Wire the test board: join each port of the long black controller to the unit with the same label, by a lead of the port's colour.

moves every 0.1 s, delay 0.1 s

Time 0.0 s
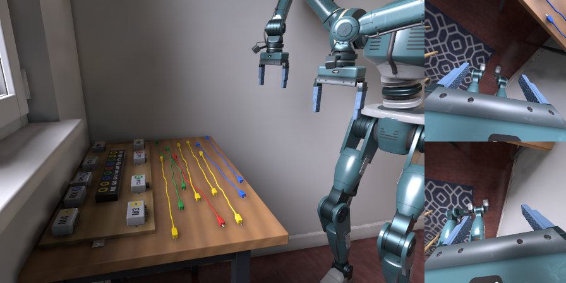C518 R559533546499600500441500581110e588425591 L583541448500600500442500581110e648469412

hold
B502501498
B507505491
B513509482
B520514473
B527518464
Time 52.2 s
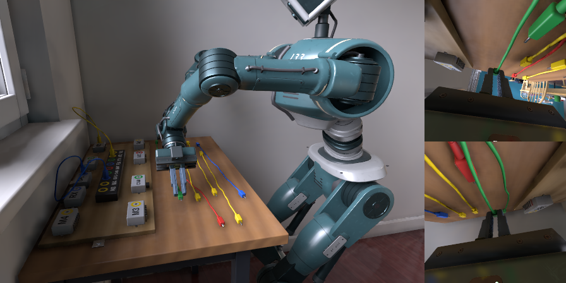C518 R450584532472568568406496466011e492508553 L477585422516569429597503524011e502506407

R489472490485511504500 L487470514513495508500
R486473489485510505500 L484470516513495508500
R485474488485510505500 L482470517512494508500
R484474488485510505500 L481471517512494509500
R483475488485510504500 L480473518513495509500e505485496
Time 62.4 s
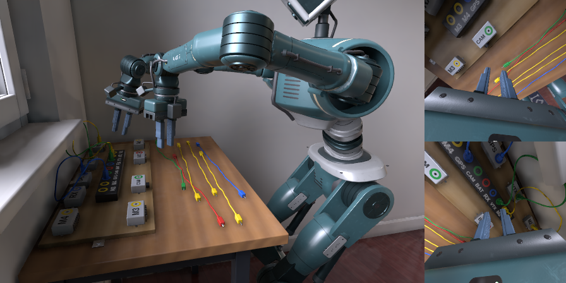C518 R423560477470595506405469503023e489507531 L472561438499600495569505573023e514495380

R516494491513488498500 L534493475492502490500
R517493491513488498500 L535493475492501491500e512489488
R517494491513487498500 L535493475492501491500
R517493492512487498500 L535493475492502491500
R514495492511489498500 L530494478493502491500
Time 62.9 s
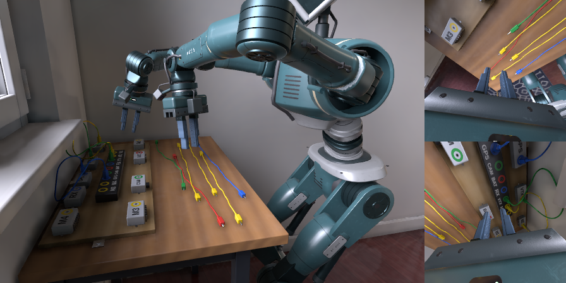C518 R432557473470593520406475477023e490503523 L488558425512597481571504570023e520490373

R508497496506494499500 L517497488
R502499499502498500500
L500500500
L499500500
hold
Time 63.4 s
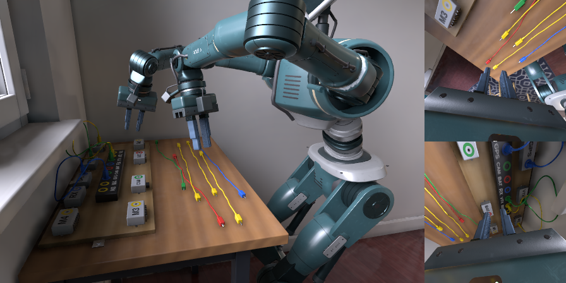C518 R434556472469592524407477470023e491502521 L493557422517596478572504570023e522490371

hold
hold
L499500501
hold
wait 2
B500500498
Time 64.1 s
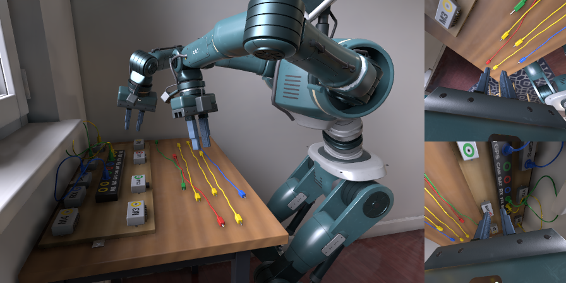C518 R434557472469592524407477470023e491502521 L492557422517596478572503570023e522490371

B499500490
B498499476
L500500500 B496498461
B494498448
B493498438
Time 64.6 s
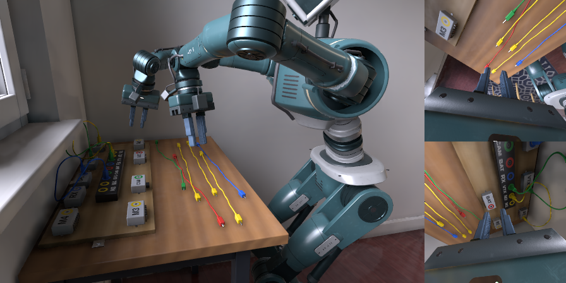C518 R435557489472592527405477480023e498502532 L488557433514596476579503561023e512490379

B493498431
B493497428
B493497430
B493498435
B494498442
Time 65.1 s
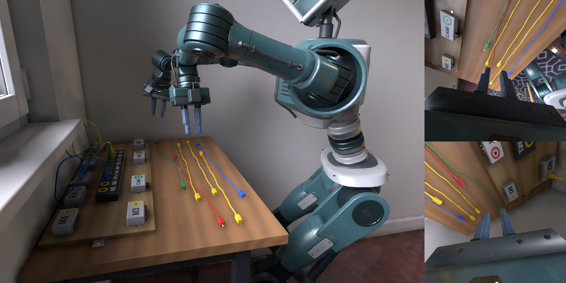C518 R449557532481592534403477508023e519502554 L485557464507596473593503537023e494490403

B495498452
B496499466
B498500481
L500500499500500500500
hold
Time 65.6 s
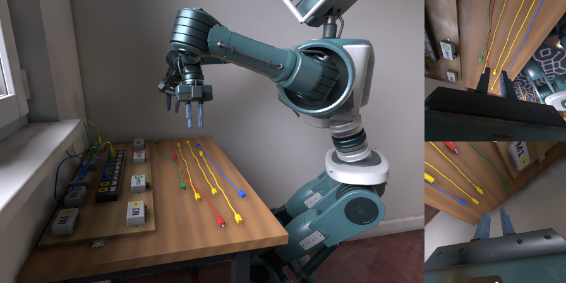C518 R456557544484592536404477516023e530502562 L485557473505596473596504528023e488490414

hold
hold
hold
R504511494503497498500 L507511486497501499500
R508521489505493496500 L513522472494501498500
R509526486506491495500 L516527466493501497500
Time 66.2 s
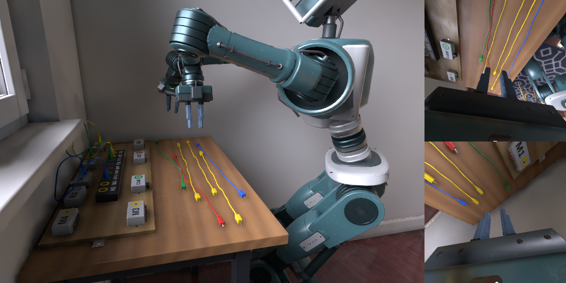C518 R457560542485591538403478513023e529504560 L487560469505595469596504528023e488492411

R509525486507492495500 L516526467493501497500
R510525486507492495500 L516526467493501497500
R509525486506492495500 L515526467493501497500
R508524488506492495500 L514525471493501497500e501509491
R507524490506492495500 L513524475493501497500
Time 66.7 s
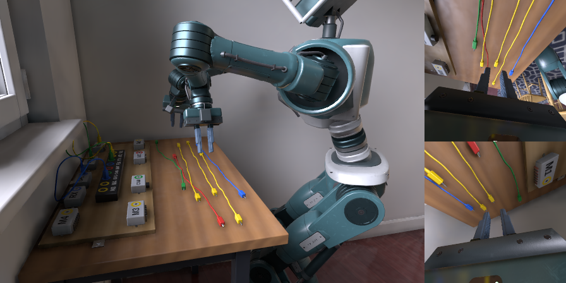C518 R462575534487587547401489494023e526511554 L496576450510589456597502525023e488499404

R505523493506492496500e497510488 L509523482493501497500
R503522496506492496500 L505522489493502498500
R502520498506492495500 L502521496493502498500
R501518500506493495500 L501519499494501498500
R500512499504495497500 L500511500496500498500
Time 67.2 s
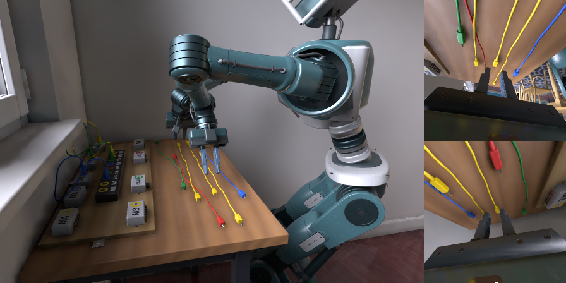C518 R464585532487583554402498480023e525517548 L499586444512583446597501523023e485505409

hold
L500500500
hold
hold
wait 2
L500500499
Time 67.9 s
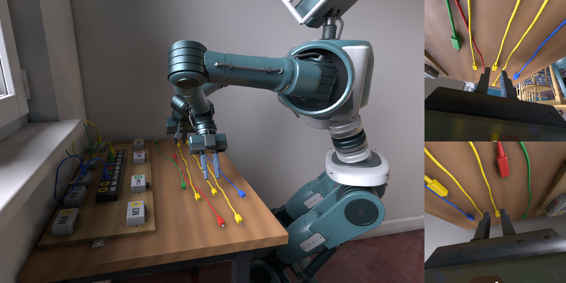C518 R464587532487582556403500477023e525518547 L499588444513582444597500523023e485506410

hold
hold
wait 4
R507500515
R514500530500499500500e506489534
R517500537e510487539
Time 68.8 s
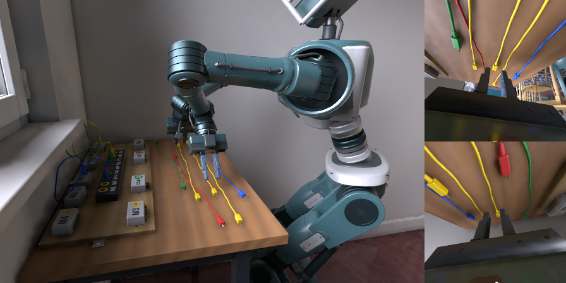C518 R466587536487582556403500477023e526516554 L499588444513582444597500523023e485506410

R516500533500499500500e512489536
R511501521e507495521
hold
hold
hold
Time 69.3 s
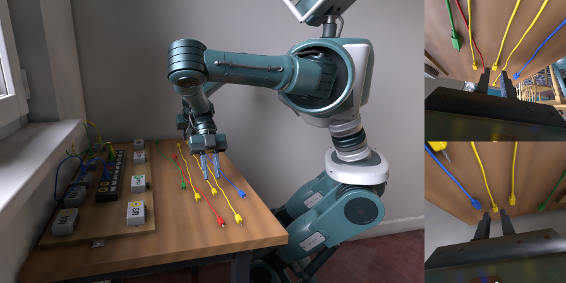C518 R471587548486582556403500475023e529513564 L499588444513582444597500523023e485506410

hold
hold
hold
R499503504504500501500 L502502496495500499500
R498506508509499503500 L503505493491500498500
R498507509511499503500 L502507492489500497500
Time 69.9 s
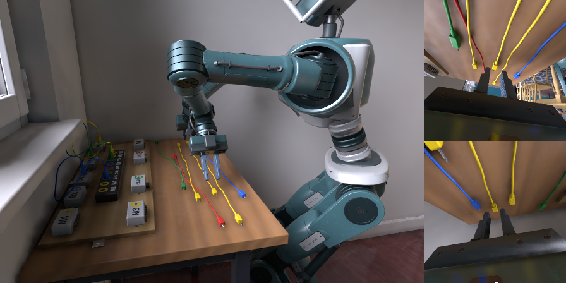C518 R471589549484578561403500475023e528514562 L499589442514578439597500523023e484507413

R498507508511500503500 L502508491489500497500
R498508508511500503500 L502508492489499497500
R498508507511499503500 L502508493490499497500
R499509506507499502500 L502509495493500499500
R500510504 L501510495
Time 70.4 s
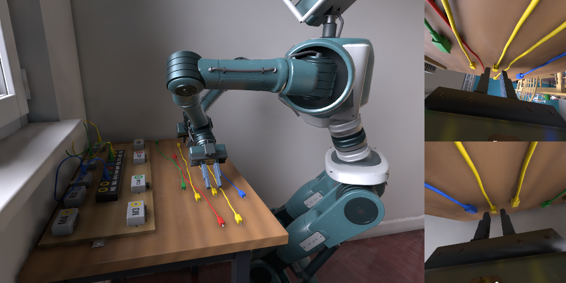C518 R470593553480564574403500474023e527518556 L500594438518564426597500524023e483513420

R500506503 L500506498500500500500
hold
R500501500 L500501500
R500501500500500500477 L500501500500500500477
hold
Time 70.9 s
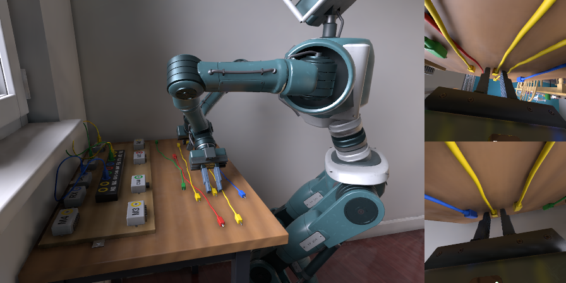C518 R470594554480564574403500474019e527519556 L500595438518564425597500524019e483514420

hold
hold
hold
hold
R500488497 L499487503
R500474494499501500500 L498474507501499501500
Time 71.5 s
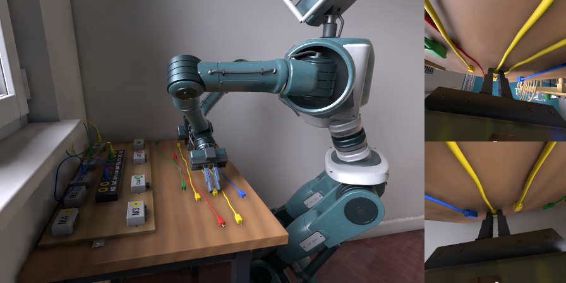C518 R470593553480564574403500474011e527518557 L500593438518564425597500524011e483513420

R500468493495506504500 L496468509504496505500
R499470494490510507500e504479510 L492469510507492510500e505473486
R496473495488512508500 L486469512508490512500
R494475496487512509500 L482469515508490512500
R491478497487512509500 L477470517508490512500
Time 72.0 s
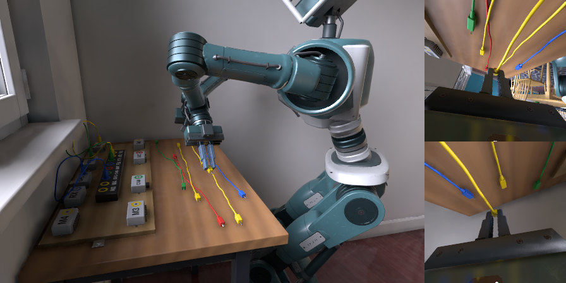C518 R468576550483575563402483494011e529509562 L493575445515577438591514539011e485500413

R489479498487512508500 L474471518508490512500
R489479498488512508500 L473472518508490512500
R489480497488512509500 L473473518508490512500
R489480497488512509500 L472476518508490513500e505485500
R489480498488512509500 L471481519508490513500e504486503
